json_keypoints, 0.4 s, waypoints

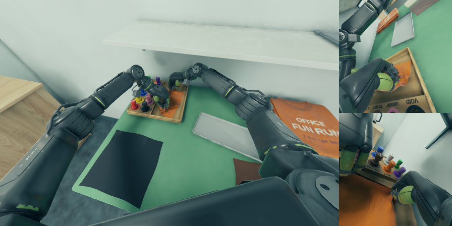R 678 -158 37, 18 19 -97, 66 70 26, 0, tips 19 47 122, 20 60 127, 3 50 124, -13 48 122, -28 50 109. L 532 -70 37, 0 -4 -100, 22 97 -4, 0, tips 21 -50 121, 23 -63 125, 7 -52 126, -13 -52 122, -28 -53 109. Base. Head -12 50. Camera 99 -18 499, 63 -13 -77, -21 -98 0
{"right": {"points": [657.2, -181.4, 152.8, 671.7, -165.3, 34.3, 684.9, -151.3, 39.5], "thumb": [18.6, 46.8, 122.0], "index": [20.3, 59.6, 126.5], "middle": [3.2, 49.7, 123.6], "ring": [-12.8, 48.1, 121.8], "little": [-27.8, 50.0, 109.1]}, "left": {"points": [532.4, -65.5, 156.7, 534.4, -60.7, 36.4, 530.0, -80.2, 37.2], "thumb": [20.5, -49.5, 120.5], "index": [23.2, -63.1, 125.2], "middle": [6.9, -51.5, 126.2], "ring": [-12.5, -51.6, 121.9], "little": [-27.9, -53.0, 109.2]}, "base": [0.0, 0.0, 0.000], "head": [-0.211, 0.872]}

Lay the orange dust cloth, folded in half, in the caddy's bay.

{"right": {"points": [667.8, -177.4, 144.2, 680.9, -163.2, 25.3, 694.0, -148.8, 30.2], "thumb": [19.7, 74.8, 105.6], "index": [19.6, 34.4, 115.5], "middle": [4.4, 43.0, 119.7], "ring": [-12.8, 48.0, 121.8], "little": [-27.7, 50.0, 109.1]}, "left": {"points": [539.3, -66.0, 146.6, 541.9, -57.9, 26.5, 537.3, -77.4, 26.7], "thumb": [19.6, -74.5, 105.4], "index": [20.3, -44.0, 118.0], "middle": [4.8, -40.2, 119.7], "ring": [-12.4, -50.8, 121.6], "little": [-27.8, -53.0, 109.2]}}
